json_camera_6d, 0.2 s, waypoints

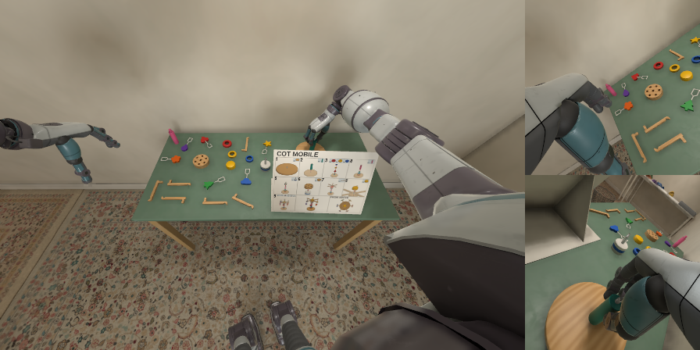R 288 -189 973, -1 59 81, -94 28 -21, 15, tips 20 41 152, 35 81 155, 8 74 152. L -511 -49 551, 0 58 81, -5 81 -58, 119, tips 22 14 152, 30 -130 154, 6 -130 154. Base. Head -20 54. Camera 776, 0 -59 -81
{"right": {"position": [0.288, -0.189, 0.973], "rotation": [0.345, 0.760, -0.551, -0.939, 0.276, -0.207], "gripper": 0.015, "thumb": [0.020, 0.041, 0.152], "index": [0.035, 0.081, 0.155], "middle": [0.008, 0.074, 0.152]}, "left": {"position": [-0.511, -0.049, 0.551], "rotation": [0.999, 0.044, -0.027, -0.052, 0.812, -0.582], "gripper": 0.119, "thumb": [0.022, 0.014, 0.152], "index": [0.030, -0.130, 0.154], "middle": [0.006, -0.130, 0.154]}, "base": [0.000, 0.000, 0.000], "head": [-0.347, 0.944]}

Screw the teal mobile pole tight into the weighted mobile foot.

{"right": {"position": [0.289, -0.189, 0.972], "rotation": [0.236, 0.787, -0.570, -0.972, 0.188, -0.143], "gripper": 0.000, "thumb": [0.025, 0.066, 0.143], "index": [0.032, 0.064, 0.150], "middle": [0.008, 0.068, 0.150]}, "left": {"position": [-0.511, -0.049, 0.550], "rotation": [0.999, 0.045, -0.026, -0.052, 0.812, -0.582], "gripper": 0.119, "thumb": [0.022, 0.014, 0.152], "index": [0.030, -0.130, 0.154], "middle": [0.006, -0.130, 0.154]}, "base": [0.000, 0.000, 0.000], "head": [-0.347, 0.944]}
